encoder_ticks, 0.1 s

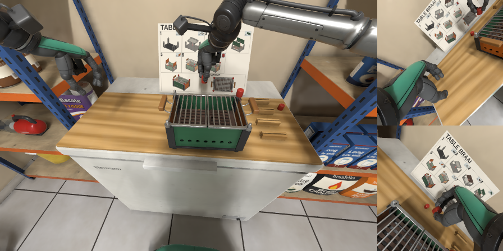R joints 112 23 -91 82 72 -67 50, 631 1 167, 4 2 -100, 97 25 4, 14, tips 15 30 124, 23 59 125, 6 60 125, -10 43 56, -22 42 51. L joints 143 82 -114 113 92 -69 16, 497 326 194, -1 0 -100, -96 27 1, 36, tips 15 -21 125, 24 -72 125, 6 -73 126, -10 -40 66, -22 -39 60. Torso joints 203. Base. Head 5 36. Camera 163 8 401, 69 8 -72, 9 -100 -2
3320,2313,1013,2983,2863,1284,2612,14,15,30,124,23,59,125,6,60,125,-10,43,56,-22,42,51,3672,2986,747,3335,3100,1261,2234,36,15,-21,125,24,-72,125,6,-73,126,-10,-40,66,-22,-39,60,203,0,0,2048,2109,2456

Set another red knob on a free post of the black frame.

3349,2270,1021,3000,2864,1250,2667,0,16,44,120,22,52,123,6,54,123,-10,43,56,-22,41,51,3673,2986,748,3335,3101,1260,2234,36,15,-21,125,24,-72,125,6,-73,126,-10,-40,65,-21,-39,60,202,0,0,2048,2110,2456
